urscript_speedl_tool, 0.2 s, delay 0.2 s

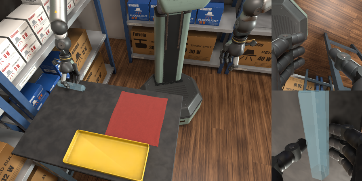R -428 770 666, -10 93 -35, 28 37 89, 31, tips 0 -24 143, 23 25 146, 0 25 146, -23 25 146. L 417 713 695, 0 100 0, 7 0 -100, 38, tips 0 29 145, 23 -27 146, 0 -27 146, -23 -27 146. Base. Camera 796, -7 79 61, 100 8 0

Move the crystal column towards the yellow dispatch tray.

speedl(in_tool([-0.037, -0.040, -0.083, 0.00, 0.00, 0.00]), a=5) # right
rq_move(226) # right
set_thumb([0.000, 0.006, -0.001]) # right
set_index([0.000, -0.016, -0.001]) # right
set_middle([0.000, -0.015, -0.003]) # right
set_ring([0.000, -0.016, -0.003]) # right
speedl(in_tool([0.000, 0.000, 0.000, 0.00, 0.00, 0.00]), a=5) # left
rq_move(177) # left
set_thumb([0.000, 0.000, 0.000]) # left
set_index([0.000, 0.000, 0.000]) # left
set_middle([0.000, 0.000, 0.000]) # left
set_ring([0.000, 0.000, 0.000]) # left
set_base([0.000, 0.000, 0.00])
